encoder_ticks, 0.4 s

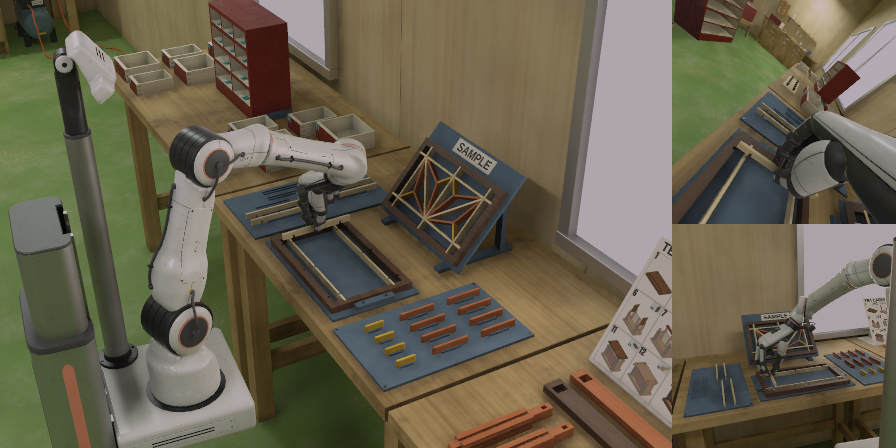R joints -21 10 106 30 69 -120, 489 335 56, 3 11 -99, -10 99 10, 0, tips 22 57 176, 34 78 178, 10 78 178, -14 60 80, -31 59 72. Torso joints 329. Base. Camera -160 -1535 1233, 30 80 -51, 93 -36 -2
1807,2167,3256,2395,2831,688,0,22,57,176,34,78,178,10,78,178,-14,60,80,-31,59,72,329,0,0,2048

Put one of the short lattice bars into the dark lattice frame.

1802,2161,3271,2398,2810,681,0,26,87,164,31,64,172,8,63,171,-14,60,79,-30,59,72,329,0,0,2048
